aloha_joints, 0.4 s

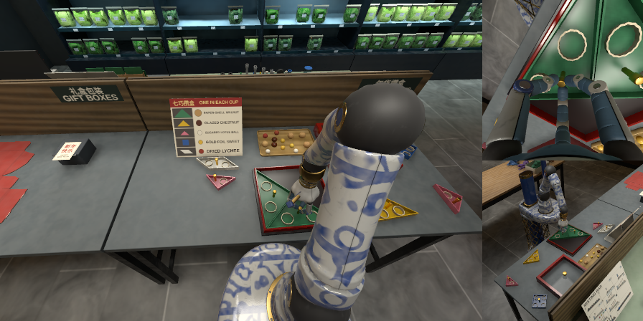R joints 14 23 -1 131 -5 30 -22, 367 -95 61, -8 -3 -100, 98 19 -9, 10, tips 0 -15 147, 10 6 146, -11 6 146. Torso joints 579. Base. Camera 18 147 750, 65 -3 -76, -5 -100 0
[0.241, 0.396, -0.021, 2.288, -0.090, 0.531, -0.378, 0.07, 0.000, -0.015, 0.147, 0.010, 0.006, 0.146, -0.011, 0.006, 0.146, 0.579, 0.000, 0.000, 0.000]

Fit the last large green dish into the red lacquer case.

[0.261, 0.345, -0.026, 2.270, -0.079, 0.602, -0.390, 0.13, 0.000, -0.020, 0.146, 0.016, 0.009, 0.145, -0.016, 0.009, 0.145, 0.579, 0.000, 0.000, 0.000]
